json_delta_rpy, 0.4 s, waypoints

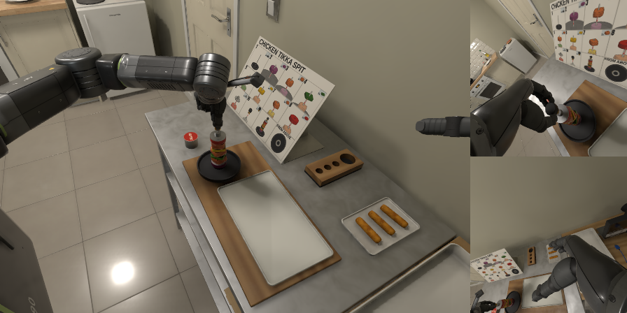R 505 -259 504, 28 77 -57, 81 -51 -29, 96, tips 15 -12 123, 21 106 124, 4 106 125, -13 107 122, -28 104 102. L 547 246 203, 1 0 -100, -50 -87 0, 23, tips 15 -26 124, 24 -64 125, 6 -64 124, -10 -43 56, -22 -42 51. Camera 189 -271 675, 45 55 -70, 78 -62 2

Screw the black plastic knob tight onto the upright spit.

{"right": {"position": {"x": 0.0, "y": -0.1, "z": -0.3}, "rotation": {"roll": 0.0, "pitch": -0.1, "yaw": 0.0}}, "left": {"position": {"x": -0.4, "y": 0.6, "z": -2.1}, "grip": 0.08, "thumb": {"thumb_x": 3.0, "thumb_y": -13.0, "thumb_z": -3.0}, "index": {"index_x": -2.0, "index_y": 9.0, "index_z": -3.0}, "middle": {"middle_x": 1.0, "middle_y": 4.0, "middle_z": -1.0}, "ring": {"ring_x": -0.2, "ring_y": -0.3, "ring_z": -0.1}, "little": {"little_x": 0.5, "little_y": 0.1, "little_z": 0.1}}}
